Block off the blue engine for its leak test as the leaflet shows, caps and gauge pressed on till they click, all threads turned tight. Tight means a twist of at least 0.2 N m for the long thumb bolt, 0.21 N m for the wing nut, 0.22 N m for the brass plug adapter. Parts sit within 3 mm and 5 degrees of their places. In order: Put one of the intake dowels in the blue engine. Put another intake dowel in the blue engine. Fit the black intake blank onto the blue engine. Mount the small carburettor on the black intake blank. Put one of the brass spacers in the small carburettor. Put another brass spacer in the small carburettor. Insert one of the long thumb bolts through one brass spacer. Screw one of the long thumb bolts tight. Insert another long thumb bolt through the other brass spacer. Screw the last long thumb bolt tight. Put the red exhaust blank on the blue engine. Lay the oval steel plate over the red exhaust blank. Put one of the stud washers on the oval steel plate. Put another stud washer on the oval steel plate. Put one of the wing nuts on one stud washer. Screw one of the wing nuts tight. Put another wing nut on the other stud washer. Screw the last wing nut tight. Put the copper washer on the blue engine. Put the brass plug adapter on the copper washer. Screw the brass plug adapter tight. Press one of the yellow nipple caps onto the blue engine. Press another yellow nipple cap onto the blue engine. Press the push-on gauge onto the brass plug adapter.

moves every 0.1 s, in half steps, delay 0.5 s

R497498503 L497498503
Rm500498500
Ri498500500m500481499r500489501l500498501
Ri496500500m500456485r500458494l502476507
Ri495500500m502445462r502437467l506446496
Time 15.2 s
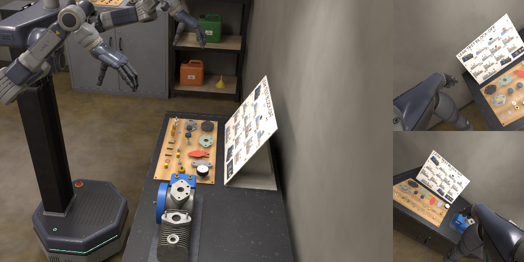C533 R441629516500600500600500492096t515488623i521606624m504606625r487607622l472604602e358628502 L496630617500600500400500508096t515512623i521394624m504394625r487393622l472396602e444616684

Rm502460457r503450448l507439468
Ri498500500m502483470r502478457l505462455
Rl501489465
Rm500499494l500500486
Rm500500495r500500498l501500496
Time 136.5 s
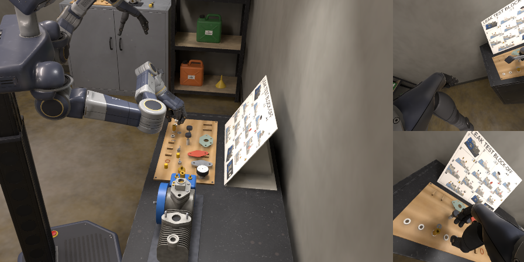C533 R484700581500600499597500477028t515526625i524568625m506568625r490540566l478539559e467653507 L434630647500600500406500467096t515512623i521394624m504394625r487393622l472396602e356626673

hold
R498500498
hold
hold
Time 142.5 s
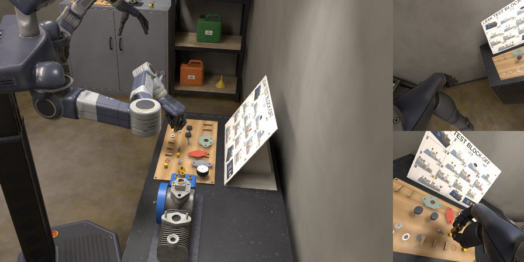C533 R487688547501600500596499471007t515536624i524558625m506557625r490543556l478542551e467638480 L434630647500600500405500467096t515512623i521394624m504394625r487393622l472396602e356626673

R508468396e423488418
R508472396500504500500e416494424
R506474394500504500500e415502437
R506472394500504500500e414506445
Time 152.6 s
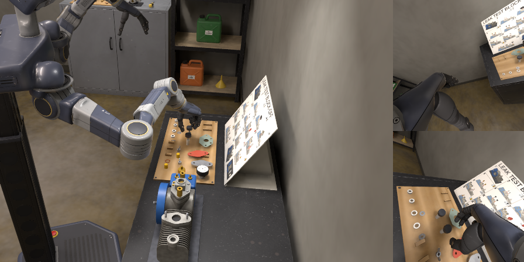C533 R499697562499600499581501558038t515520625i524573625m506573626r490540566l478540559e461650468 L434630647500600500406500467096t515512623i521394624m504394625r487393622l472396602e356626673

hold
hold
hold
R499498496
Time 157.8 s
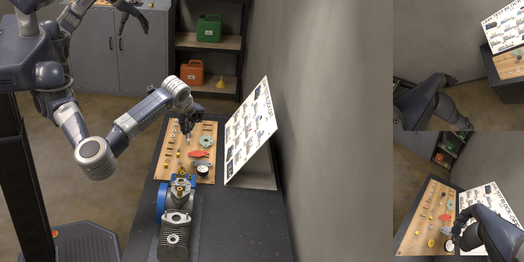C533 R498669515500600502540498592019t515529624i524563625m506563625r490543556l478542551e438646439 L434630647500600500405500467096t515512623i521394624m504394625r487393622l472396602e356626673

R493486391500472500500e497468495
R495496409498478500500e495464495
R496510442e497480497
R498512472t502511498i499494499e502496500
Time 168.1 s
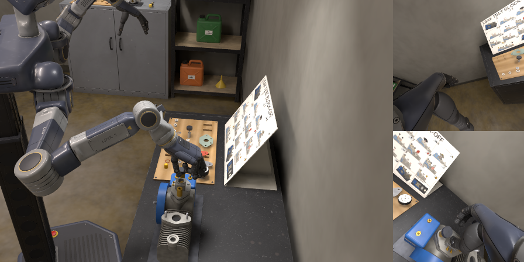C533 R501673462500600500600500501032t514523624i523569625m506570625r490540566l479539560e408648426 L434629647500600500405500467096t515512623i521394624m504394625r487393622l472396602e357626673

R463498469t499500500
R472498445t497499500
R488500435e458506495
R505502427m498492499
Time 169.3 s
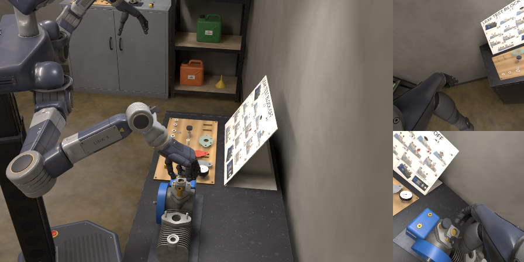C533 R497673458500600500600500501031t515524624i523570625m506569625r490540566l479539560e403649425 L433629646500600500405500467096t515512623i521394624m504394625r487393622l472396602e357626673

R466498540t515512500
R460498505t504504500
R463498469t499500500
R470500445t497499500e452508494
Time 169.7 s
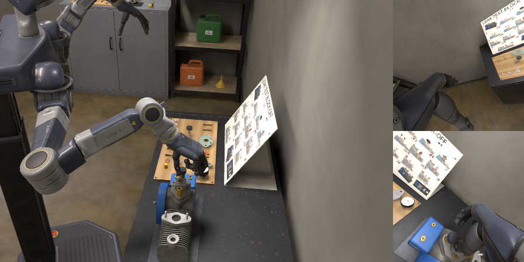C533 R500674467500600499600500501040t501515623i524570625m506571625r490540566l479539560e411646426 L434629646500600500405500468096t515512623i521394624m504394625r487393622l472396602e357626673

R488500435e458506495
R506502425m498492499e475502497
R519502439m499488498
R529500463i498491499m500496499
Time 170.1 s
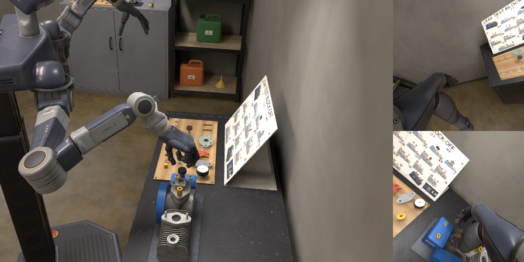C533 R494674474500600499600500501031t518525624i524570625m506571625r490540566l479539560e410647426 L434630648500600500406500467096t515512623i521394624m504394625r487393622l472396602e357626673

R537498500i500497500m500499500
R537500531m500501500
R524500554i500501500
R506498564e534488505
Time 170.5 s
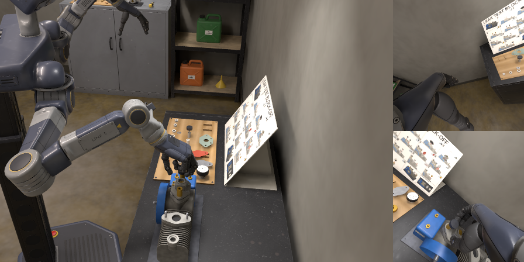C533 R493674461500600500600500502034t515524624i524575626m506571625r490540566l479539560e401649425 L434630648500600500406500467096t515512623i521394624m504394625r487393622l472396602e356626673

R486498567t506502500e521488504
R471498566t515505501
R464496541t516512500
R458500505t504504500
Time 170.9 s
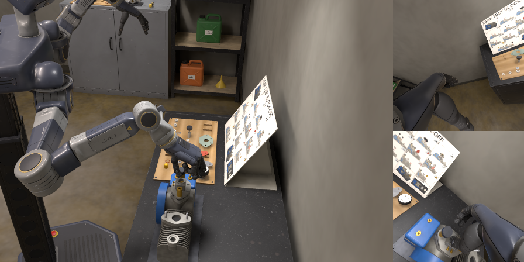C533 R501674462500600500600500501032t514523624i524569626m506570625r490540566l479539560e408648426 L434630647500600500405500467096t515512623i521394624m504394625r487393622l472396602e357626673

R463500469t499501500
R472498445t497499500
R490498435e462506496
R506500425m498493499e472500496
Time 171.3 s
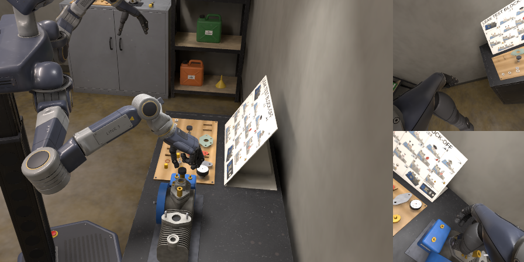C533 R497674474500600500600500502034t515522624i524570625m506570625r490540566l479539560e412646427 L433629647500600500406500467096t515512623i521394624m504394625r487393622l472396602e357625673

R518502439m498488498
R529502463i498492499m499496499
R537500500m500499500
R537498531i500499500m500501500
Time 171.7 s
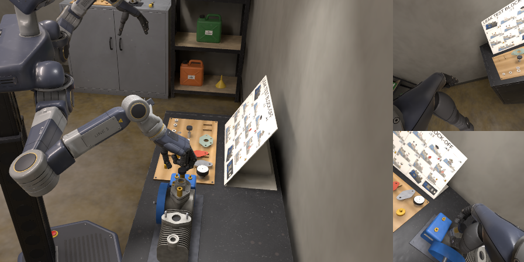C533 R492673469501600500600499503037t516524624i524570625m509580627r490540566l479539560e404649426 L434630648500600500406500467096t515512623i521394624m504394625r487393622l472396602e356626673

R524498554
R506498564m500501500e534488505
R486498567e521490504
R471498564t515506501e509498502
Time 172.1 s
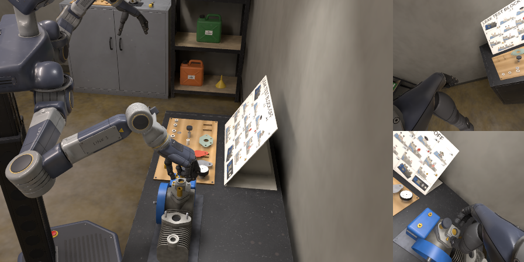C533 R497674458500600500600500501031t515524624i524570625m506569625r490540566l479539560e403649425 L433629646500600500405500467096t515512623i521394624m504394625r487393622l472396602e357626673

R464498541t515512500e491500498
R460500505t504504500e468504493
R463500469t499500500
R472498445t497499500
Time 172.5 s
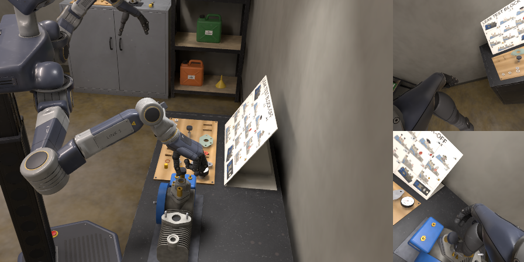C533 R500674467500600499600500501040t501515623i524570625m506570625r490540566l479539560e411647426 L434629646500600500405500468096t515512623i521394624m504394625r487393622l472396602e357626673

R488500435
R502502426
R501502449m498488498
R496500474i497491499m500495499
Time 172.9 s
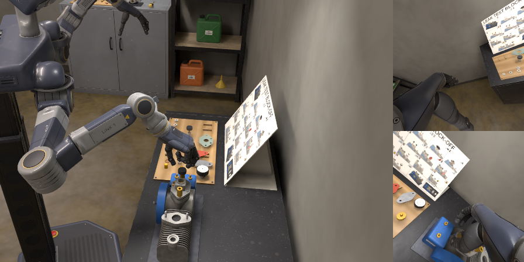C533 R494674474500600499600500501030t518525624i524570625m506570625r490540566l479539560e409647426 L434630648500600500406500467096t515512623i521394624m504394625r487393622l472396602e357626673

Ri499492499m500499500
Rm501501500
Ri501500500
Ri500501500m500501500
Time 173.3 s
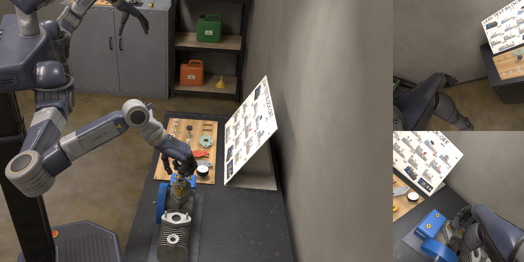C533 R493674462500600500600500502036t515524624i525577626m506572625r490540566l479539560e401650426 L434630648500600500406500467096t515512623i521394624m504394625r487393622l472396602e356626673

R499500504i500502500
R499500506
Ri501502500
hold
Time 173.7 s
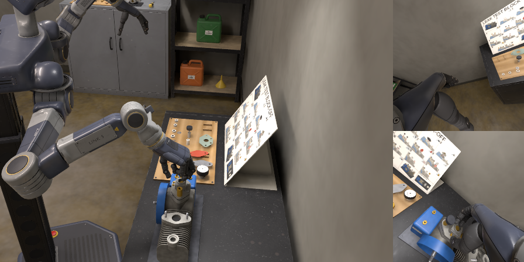C533 R492674460500600500600500501030t515524624i523568625m506569625r490540566l479539560e400650425 L434629647500600500405500467096t515512623i521394624m504394625r487393622l472396602e357626673

Ri501502500
hold
R498498502i501502501
hold
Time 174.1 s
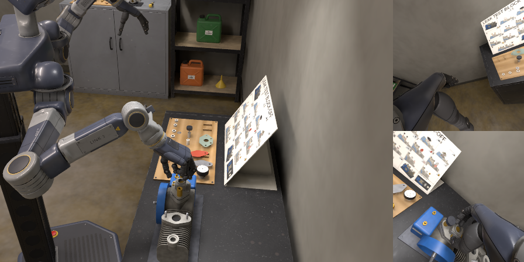C533 R492674460500600500600500501031t515524624i523569625m506570625r490540566l479539560e401650425 L434629647500600500405500467096t515512623i521394624m504394625r487393622l472396602e357626673

R504498499e504492499
R520498489i501500500
R533496491i500499500
R537498510
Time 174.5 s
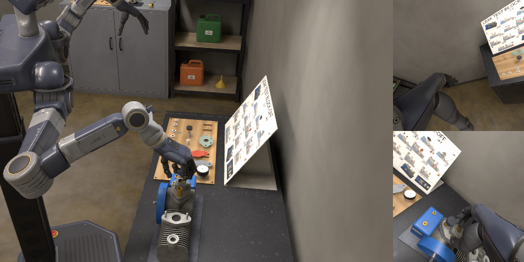C533 R493674460500600500600500501031t515524624i523570625m506570625r490540566l479539560e401650425 L434630647500600500405500467096t515512623i521394624m504394625r487393622l472396602e357626673

R532498534
R516498554
R499498564t502501500e530490506
R482498569t510504500e517492502
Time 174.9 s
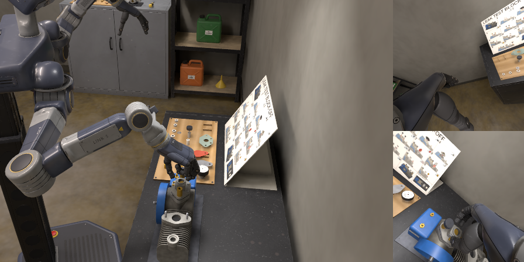C533 R496674459500600500600500501032t515524624i524572626m506570625r490540566l479539560e402649425 L434630647500600500406500467096t515512623i521394624m504394625r487393622l472396602e357626673

R469498564t518508501e506494501
R462498533t515513500
R460498494t502503500
R464498459t498499500
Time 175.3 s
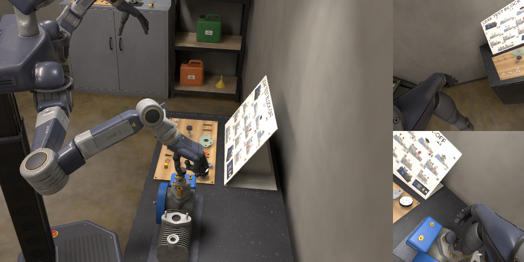C533 R501674465500600499600500501037t503519623i524571626m506570625r490540566l479539560e411647427 L434629646500600500405500467096t515512623i521394624m504394625r487393622l472396602e357626673

R475500440t496498500
R494500434
R510502430e481498498
R524502448i498495499m499490498
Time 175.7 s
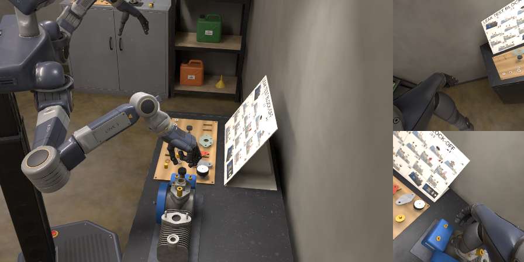C533 R495674475500600499600500502030t519525624i524571626m506570625r490540566l479539560e412646427 L434630648500600500406499467096t515512623i521394624m504394625r487393622l472396602e356626673

R534500476i498493498m500498499
R537500510i499498499m500500501
R532500536m500501500
R519498557m500501500
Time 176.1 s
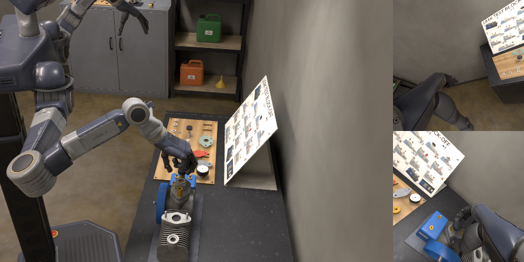C533 R493674464501600500600499502037t515524624i526577627m506574626r490540566l479539560e403649426 L434630648500600500406500467096t515512623i521394624m504394625r487393622l472396602e356626673

R500498566i501501501e532488505
R482498567t509504501
R470496560t517509501
R463498528t511510500
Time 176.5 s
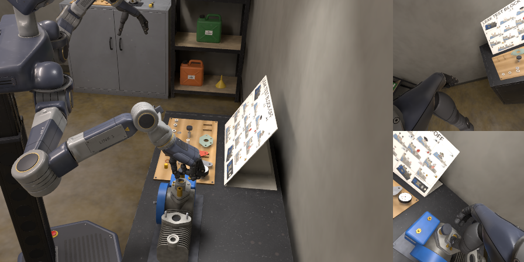C533 R500674461500600500600500501031t515524624i523569625m506570625r490540566l479539560e406648426 L434629647500600500405500467096t515512623i521394624m504394625r487393622l472396602e357626673

R459500492t502502500
R463500461t498499500
R475498442t497498500e449506493
R494498434t498499500m500499500
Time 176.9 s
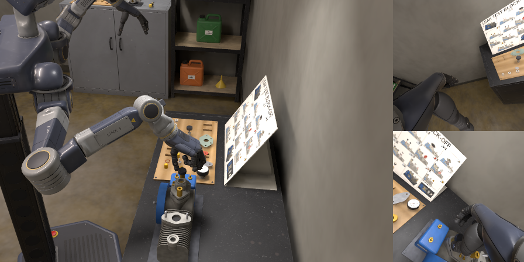C533 R499674472500600500600500502036t512520625i524570626m506570625r490540566l479539560e412646427 L433629646500600500405500467096t515512623i521394624m504394625r487393622l472396602e357626673

R511502430m498491499
R525502445m499490498
R533500474i498493499m500497500
R537500510i499498499m500501500
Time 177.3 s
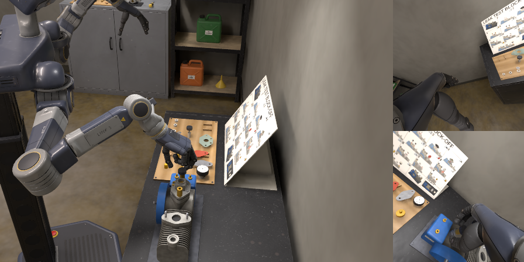C533 R492674471501600500600499502034t517524625i524570626m507574626r490540566l479539560e406648426 L434630647500600500406500467096t515512623i521394624m504394625r487393622l472396602e357626673

R533500538e544484505
R519498557i500501500m500501500
R499498564
R482498567t509504500
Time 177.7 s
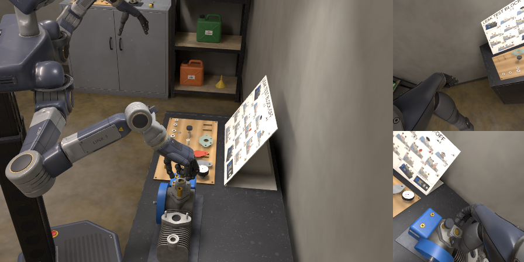C533 R496674459500600500600500501032t515523625i524571626m506569625r490540566l479539560e402649425 L434630647500600500405500467096t515512623i521394624m504394625r487393622l472396602e356626673

R470496560t516509500
R463498526t510510499
R458500493t501502500e461502492
R463500461t498499500e449504491
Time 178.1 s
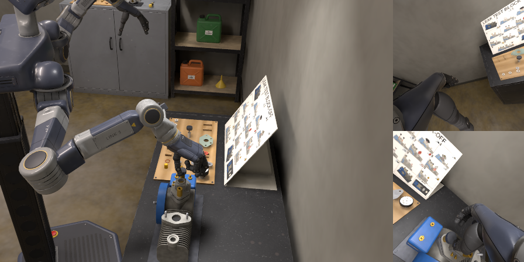C533 R501674466500600499600500501037t504518624i524570625m506570625r490540566l479539560e410647426 L434629647500600500405500467096t515512623i521394624m504394625r487393622l472396602e357626673

R475498442e454508494
R494500434t498499500e467508497
R511502430m498491498
R525500444m498489497
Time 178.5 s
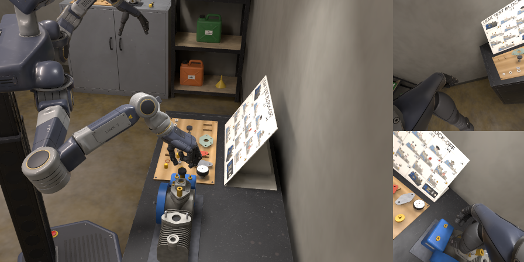C533 R495674475500600499600500501031t518525624i524570625m506570625r490540566l479539560e412647427 L434630648500600500406500467096t515512623i521394624m504394625r487393622l472396602e356626673

R533500472i498493499m499497499
R537500508i500498500
R533500538m501501501
R519498559e540486506
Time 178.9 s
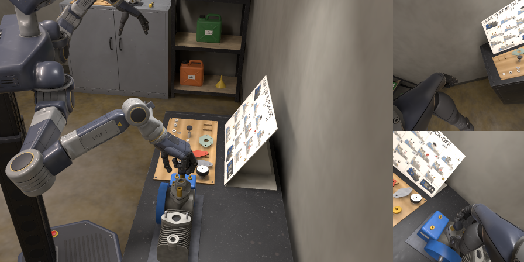C533 R493674465500600500600499503038t515523624i526576626m507575626r490540566l479539560e402649425 L434630648500600500406500467096t515512623i521394624m504394625r487393622l472396602e356626673

R502498565e532486505
R482498567t510505501e519494504
R466496562t518507502e506498501
R461496539t521512501
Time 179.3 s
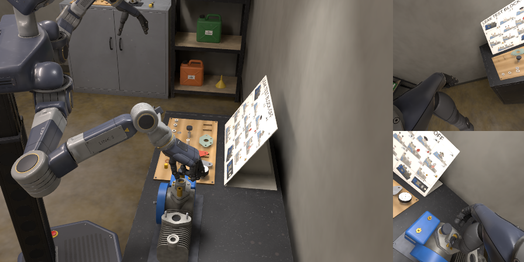C533 R500675461500600500600500501032t515523624i524570625m506569625r490540566l479539560e406648426 L434629646500600500405500467096t515512623i521394624m504394625r487393622l472396602e357626673

R461498498t504503500
R465498461t499500500
R476500438t496498500
R493500432e465506497
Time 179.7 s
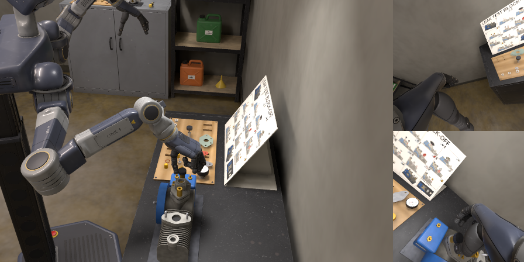C533 R499675472500600500600500502037t509518625i524570626m507570625r490540566l479539560e412646427 L434629646500600500405500468096t515512623i521394624m504394625r487393622l472396602e357626673

R511502428e484498499
R525502444m497489497
R533500472i497494499m499497499
R537498508i499499500
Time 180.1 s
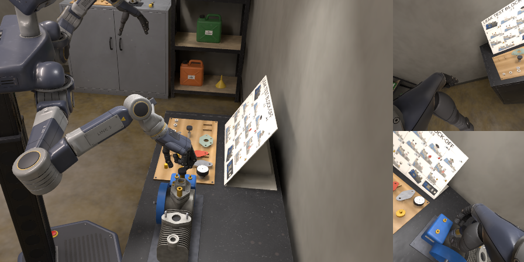C533 R492674471501600500600499502032t517524625i524570626m508573626r490540566l479539560e406648426 L434630648500600500406500467096t515512623i521394624m504394625r487393622l472396602e357626673

R533498538m500501501
R519498557
R500498566m500501500e532488505
R482498569t510505500e519488502
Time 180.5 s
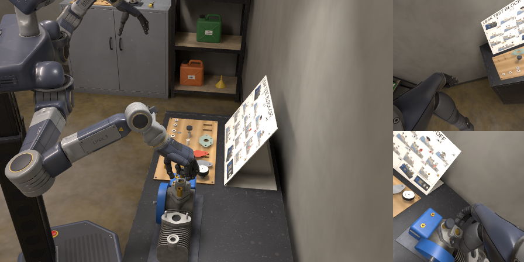C533 R496674459500600500600500501032t515523625i524571626m506569625r490540566l479539560e402649425 L434630647500600500405500467096t515512623i521394624m504394625r487393622l472396602e357626673

R469498564t518506501
R461496537t520512500
R466498495t504503500
R488500455t499500500
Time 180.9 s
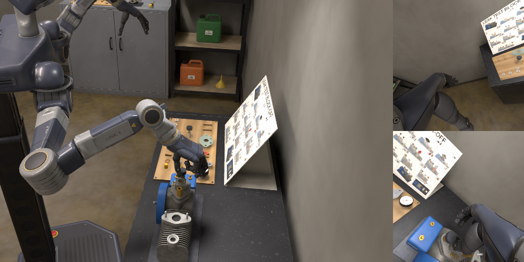C533 R501675465500600499600500501037t502519624i523570626m506570626r490540566l479539560e411647426 L434630647500600500405500467096t515512623i521394624m504394625r487393622l472396602e357626673

R506502443500488500500t496498500
R508504463500456502500
R504500491500430500500e497516503
R500498502500420500500e509514504
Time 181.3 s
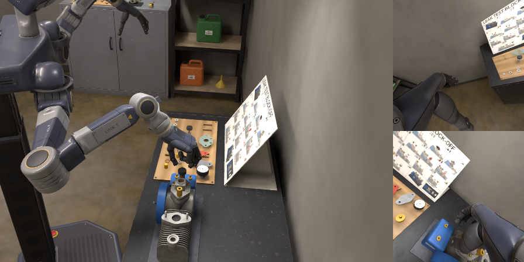C533 R495674475500600499600500502031t518525624i523570626m506570625r490540566l479539560e411646427 L434630648500600500406500467096t515512623i521394624m504394625r487393622l472396602e356626673

R497498503500432500500
R496498501500462498500
R498498498500488498500
hold
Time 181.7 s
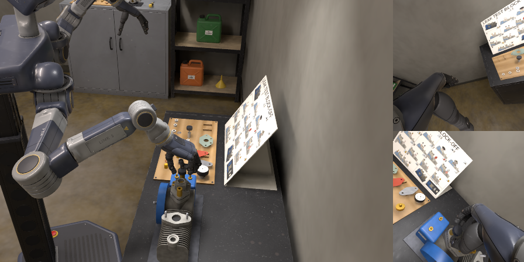C533 R496675467500600500597501523032t515523624i523570626m506570625r490540566l479539560e406650426 L434629647500600500406500467096t515512623i521394624m504394625r487393622l472396602e357626673

hold
hold
hold
R496500499
